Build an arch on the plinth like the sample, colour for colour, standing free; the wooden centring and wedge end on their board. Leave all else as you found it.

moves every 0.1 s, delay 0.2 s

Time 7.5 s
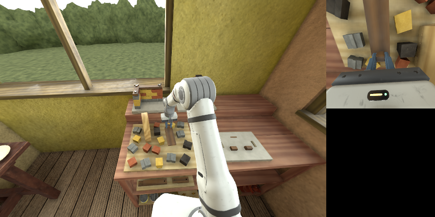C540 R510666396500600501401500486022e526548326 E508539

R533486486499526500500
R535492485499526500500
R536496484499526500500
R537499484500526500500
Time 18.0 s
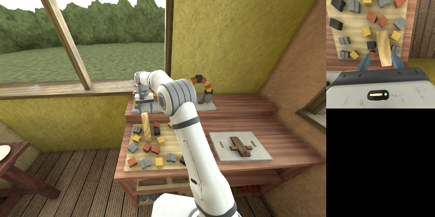C540 R469629393504599485402502482060e510549321 E508539

hold
hold
R500500500
hold
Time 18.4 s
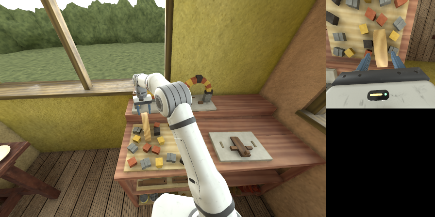C540 R467632394504599484403500477060e507553323 E508539

hold
R499506499
R499513499500499500500
R499520499
R500523500
R500520500
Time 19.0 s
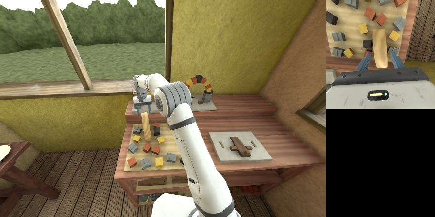C540 R467635394504599484403500477060e507554324 E508539

R500515500500500500460
R500508499500500500460
R501504499500500500460
R500501500500500500460
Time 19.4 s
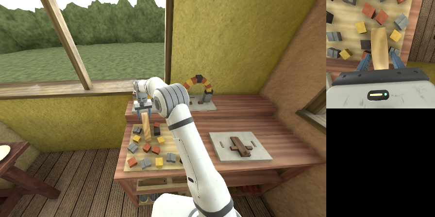C540 R467642394504599484403500477060e506555325 E508539

R500500500500500500460
R500500500500500500490
R500500500500500500490
R500500500500500500490
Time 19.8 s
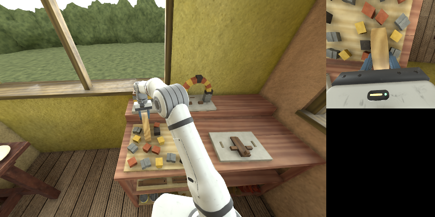C540 R467643394504599484403500477043e506555325 E508539

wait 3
R500493500
R500484500
R503468500501498500500
R509457499501496500500
R524454497501492501500
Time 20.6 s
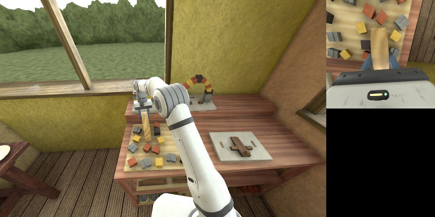C540 R467640393504599484403500476043e506555325 E508539

R540461495501489501500
R553473493501487501500
R558483492501486500500
R559492493501486500500
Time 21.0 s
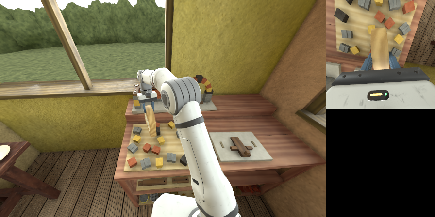C540 R481623392505599486407500462043e515544318 E508539

R560495493501487500500
R561498492500487500500
R561498491500487500500
R560499492500486500500
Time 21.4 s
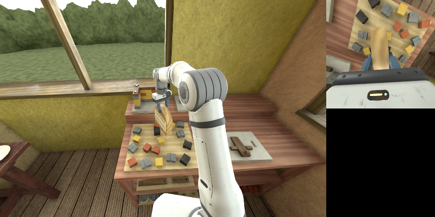C540 R503622389507599488415500448043e524538312 E508539

R560499492501486500500
R560499492501487500500
R561499492500487500500
R561499492500487499500
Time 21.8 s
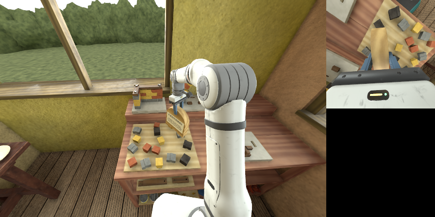C540 R530622386509599491428500430043e536531305 E508539

R560499493500487499500
R560499492500487499500
R560499492500486500500
R560499492500486500500
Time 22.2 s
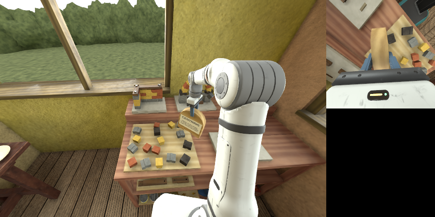C540 R551623384511599492440501420043e542530302 E508539

R560499492501487499500
R560500492500487499500
R560499492500487499500
R561499493500486499500
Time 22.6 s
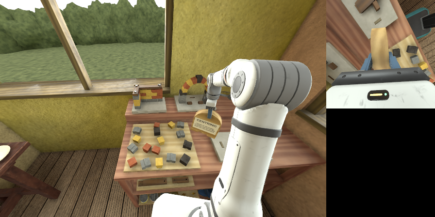C540 R576623380513599495457501410043e550529300 E508539

R560499493500486499500
R560499492500487499500
R560500493500487499500
R560500492500487498500
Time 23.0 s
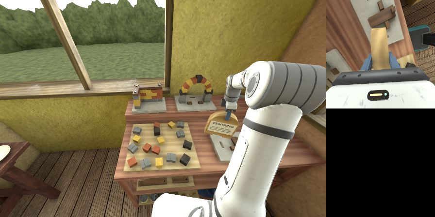C540 R600624378514599497475501403043e559530300 E508539

R559501492500487498500
R554507490499487498500
R546513489499489499500
R529515490500492499500
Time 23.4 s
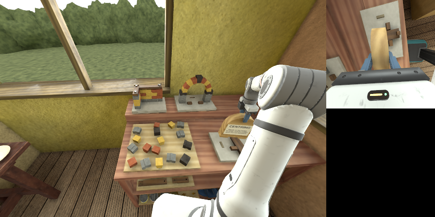C540 R627625374517599500495501400043e571534301 E508539

R513512493500496500500
R502506496500498500500
R499502499
hold
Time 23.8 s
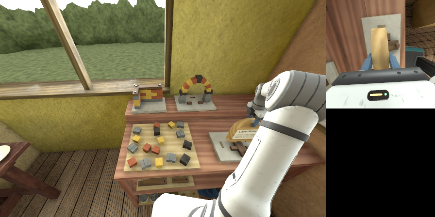C540 R635631371517598501503500400043e575536302 E508539

R499498500
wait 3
R500502498
R500506496
R500509494
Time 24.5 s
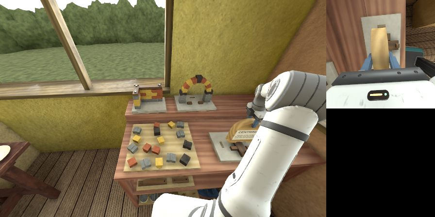C540 R635631371517598501503500400043e575536302 E508539

R500510493
R500509494
R500506496
R500504498
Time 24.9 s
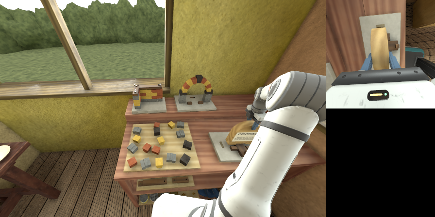C540 R635636369517598501503500400043e576536302 E508539

R499504498
hold
hold
hold
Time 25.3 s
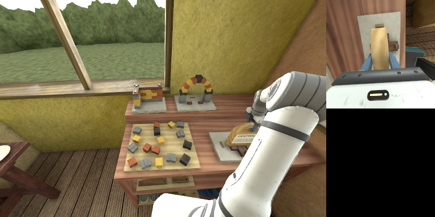C540 R635638368517598501503500400043e576537302 E508539

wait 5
R500499499500500500517
hold
hold
hold
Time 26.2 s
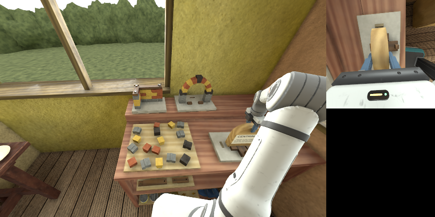C540 R635639368517598501503500400047e576537302 E508539

hold
hold
hold
hold
R499494500
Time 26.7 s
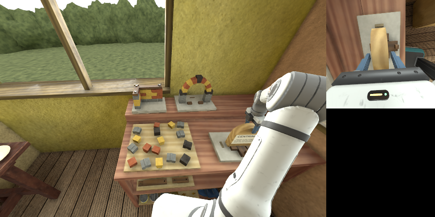C540 R635638368517598501503500400060e576537302 E508539

R498486500
R494473500501500499500
R488466498501499499500
R472472494501498498500
R456485491501497498505
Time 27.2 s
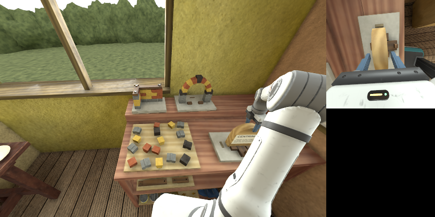C540 R634633368518598501503501400060e575535300 E508539

R447499489501497497500
R445507488501497497500
R446512488501496497500
R446512489501496498500
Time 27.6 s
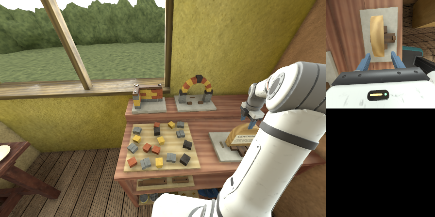C540 R617627364522598504507502400065e561526290 E508539

R446512489500497498500
R446513488500497498500
R446513488501496497500
R446513488501496497500
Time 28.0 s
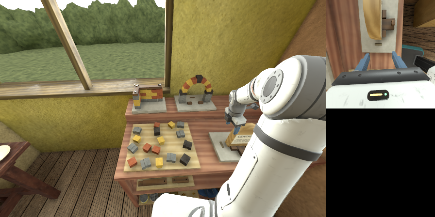C540 R595632360525597506512503401065e552523284 E508539

R446513488501497497500
R446513489501497498500
R446513489501496498500
R446513488500496498500
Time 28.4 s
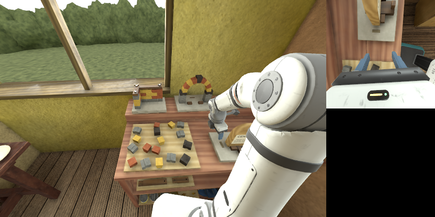C540 R576636355529595508517504401065e546521280 E508539

R446513489500497497500
R446513489500497497500
R445513489501497497500
R446513488500496497500
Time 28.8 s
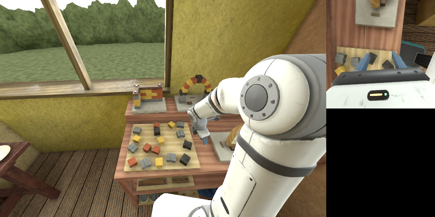C540 R551642350533594511522504403065e538521279 E508539

R446513489500496497500
R446513489500497498500
R445513489500497498500
R445513489500497497500
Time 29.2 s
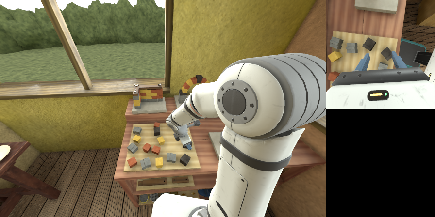C540 R529648345537592514527503404065e529523283 E508539

R445514489500497497500
R446514489500497497500
R446513489500497497500
R445513489500497497500
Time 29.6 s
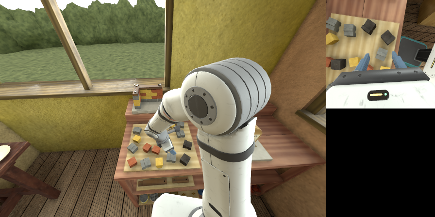C540 R508653340540590516532503405065e516527287 E508539

R446515489500497497500
R448517490500497497500
R454521491500497498500
R463524493500497498500
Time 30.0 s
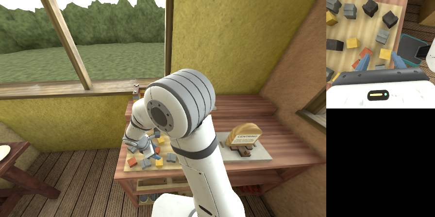C540 R486658336544588518536502407065e500534290 E508539

R478522495
R490516498500499499500
R497509499
hold
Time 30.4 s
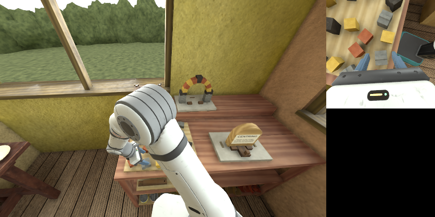C540 R474666333546586520539500408065e491540292 E508539

hold
hold
hold
hold
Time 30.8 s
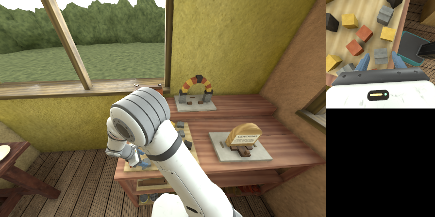C540 R472669333546586520539500408065e489542292 E508539

R500504501
R500510501500500501500
R500518501
R501523500499499501500
R500523500
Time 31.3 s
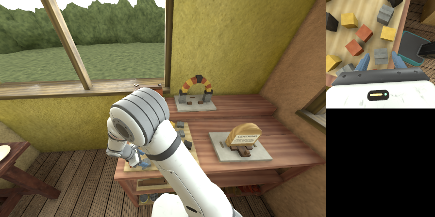C540 R472670333546587520539501408065e488542293 E508539

R500520500
R500514500
R500510499500500500477
R500505500
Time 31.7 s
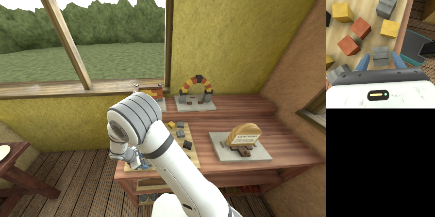C540 R472679333545587520540500408065e484547296 E508539

R500503500
hold
hold
hold
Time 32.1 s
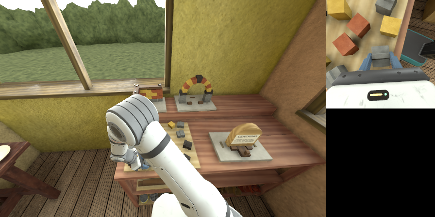C540 R472682333545587520540500408048e482549298 E508539

R500501500500500501492
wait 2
R500494500
R501486500
R505471501500501500500
R512462503
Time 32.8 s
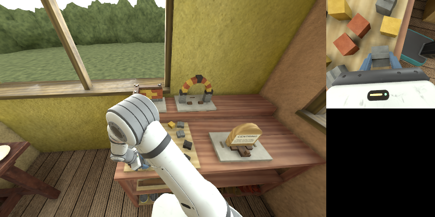C540 R473680333544587520540500408048e484547297 E508539

R528465507500503500500
R545476511500504500500
R555488515500505500500
R558495516500505500500
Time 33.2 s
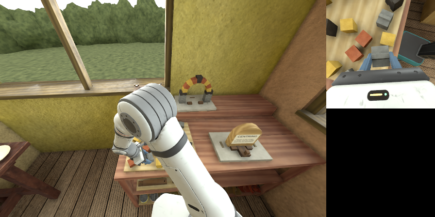C540 R483667336545588518536501407048e496538294 E508539

R559499515500505499500
R559499515500505499500
R558500515500505499500
R558500515501504500500
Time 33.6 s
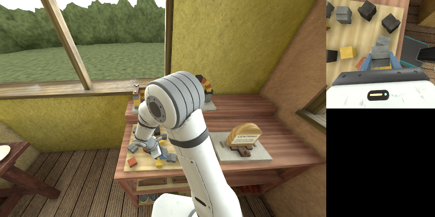C540 R506666342546588514530500405048e508534298 E508539

R558500515501504500500
R559499515500505500500
R559499516500505499500
R559500516500505499500
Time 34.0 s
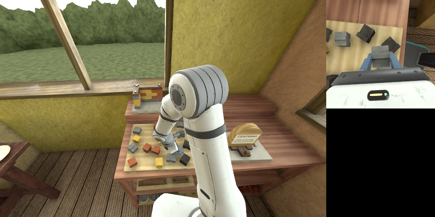C540 R527666348546588512524501403048e517533302 E508539

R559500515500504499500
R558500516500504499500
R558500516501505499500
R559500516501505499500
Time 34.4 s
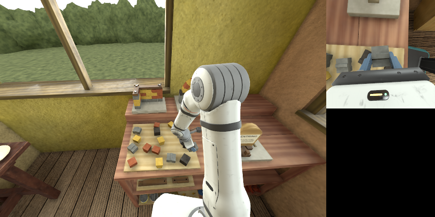C540 R551666354547588509518500402048e530533306 E508539

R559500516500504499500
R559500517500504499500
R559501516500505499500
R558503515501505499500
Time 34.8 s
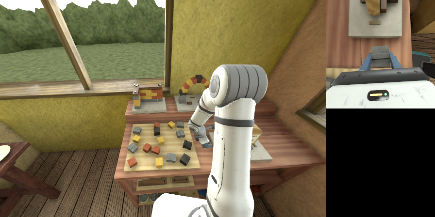C540 R577667361548587505511500401048e546535311 E508539

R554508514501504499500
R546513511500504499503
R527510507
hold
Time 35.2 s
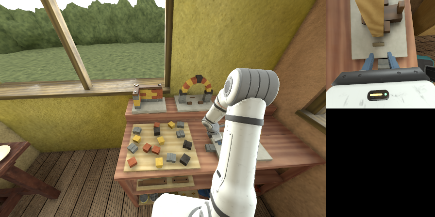C540 R598669366549587502504500400040e557540316 E508539

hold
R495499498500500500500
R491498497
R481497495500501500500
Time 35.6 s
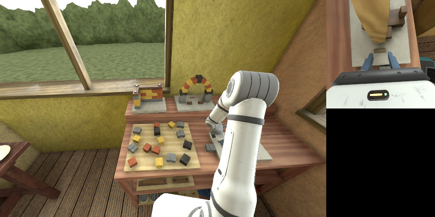C540 R600670366550587502503500400043e559541317 E508539

R472496494500502499500
R468497493500503499500
R469498492500503500522
R477499494
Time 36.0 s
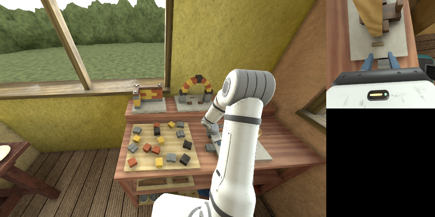C540 R592669364550587501502500400043e555540317 E508539

R485500496
R493500499
R497500499
hold
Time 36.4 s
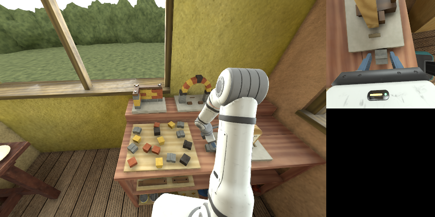C540 R584669362550587500500500400058e549538316 E508539

hold
hold
R500505500
R500512500
R499522500
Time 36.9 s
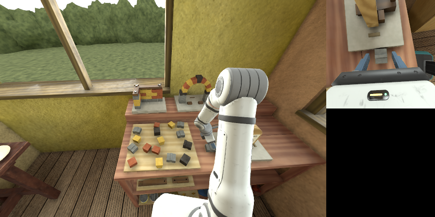C540 R583669362550587500500500400065e549538315 E508539

R499528500500500499500
R499528500
R500524500
R500517500
